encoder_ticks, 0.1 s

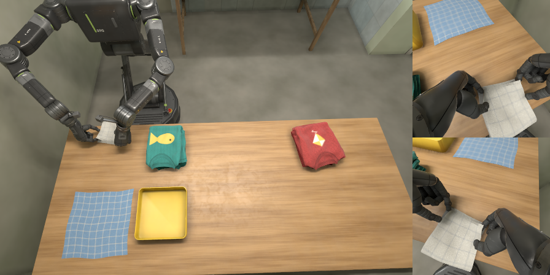R joints 91 30 -109 75 97 -46 62, 568 -87 32, -35 47 -81, 89 -9 -44, 13, tips 15 27 124, 15 67 125, 6 44 75, -10 40 66, -21 39 59. L joints 70 14 -62 54 71 -72 40, 599 28 40, -44 -40 -81, -89 9 44, 13, tips 15 -27 124, 16 -66 125, 7 -44 75, -10 -40 66, -21 -39 60. Torso joints 272. Base. Camera 1102 468 1074, -42 1 -91, 5 100 -1
3084,2385,810,2898,3156,1525,2751,13,15,27,124,15,67,125,6,44,75,-10,40,66,-21,39,59,2843,2204,1344,2666,2858,1230,2507,13,15,-27,124,16,-66,125,7,-44,75,-10,-40,66,-21,-39,60,272,0,0,2048

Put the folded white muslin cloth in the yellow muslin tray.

3080,2379,823,2866,3172,1511,2720,16,15,25,124,15,69,125,6,44,75,-10,40,66,-21,39,58,2856,2192,1349,2633,2862,1228,2487,16,15,-26,124,15,-68,125,7,-44,75,-10,-40,66,-21,-39,59,272,0,0,2048
